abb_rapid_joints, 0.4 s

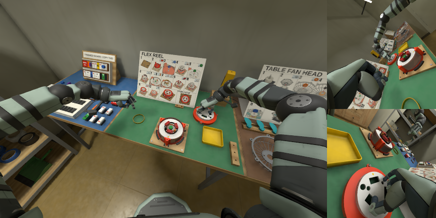R joints 118 36 34 64 27 -66 -123, 555 -276 24, -4 -1 -100, 1 100 -1, 31, tips 13 10 92, 13 70 92, 5 38 53, -9 35 47. L joints 123 52 56 97 12 -44 -91, 511 120 146, 7 -42 -91, -14 89 -42, 0, tips 17 -37 67, 15 -40 104, 5 -37 62, -9 -34 55. Torso joints 639. Base. Camera 136 -5 520, 69 -4 -72, -6 -100 0
T_ROB_R: MoveAbsJ [117.6,35.7,34.2,64.2,27.2,-66.0,-123.0], vmax, fine, tool0;
T_ROB_R: g_MoveTo 31.0;
T_ROB_R: Set_thumb [13.5,10.3,92.2];
T_ROB_R: Set_index [12.6,69.8,91.9];
T_ROB_R: Set_middle [5.2,38.0,53.2];
T_ROB_R: Set_ring [-8.6,35.5,47.2];
T_ROB_L: MoveAbsJ [123.3,52.4,56.1,97.4,12.3,-43.6,-90.8], vmax, fine, tool0;
T_ROB_L: g_MoveTo 0.0;
T_ROB_L: Set_thumb [17.4,-36.9,67.4];
T_ROB_L: Set_index [14.8,-40.1,104.3];
T_ROB_L: Set_middle [4.9,-36.6,62.5];
T_ROB_L: Set_ring [-8.5,-33.6,55.2];
Set_torso [638.5];
Set_base [0.0,0.0,0.0];

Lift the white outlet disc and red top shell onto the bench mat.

T_ROB_R: MoveAbsJ [115.0,36.2,38.5,62.7,34.0,-64.5,-128.5], vmax, fine, tool0;
T_ROB_R: g_MoveTo 31.6;
T_ROB_R: Set_thumb [13.4,9.3,92.2];
T_ROB_R: Set_index [12.4,70.5,92.9];
T_ROB_R: Set_middle [5.2,38.0,53.1];
T_ROB_R: Set_ring [-8.6,34.9,47.2];
T_ROB_L: MoveAbsJ [123.3,52.5,56.0,97.4,12.2,-43.5,-90.8], vmax, fine, tool0;
T_ROB_L: Set_thumb [17.4,-37.0,67.1];
T_ROB_L: Set_index [14.4,-40.9,104.8];
T_ROB_L: Set_middle [4.9,-36.2,62.9];
T_ROB_L: Set_ring [-8.6,-33.6,55.1];
Set_torso [639.3];
Set_base [0.0,0.1,0.0];
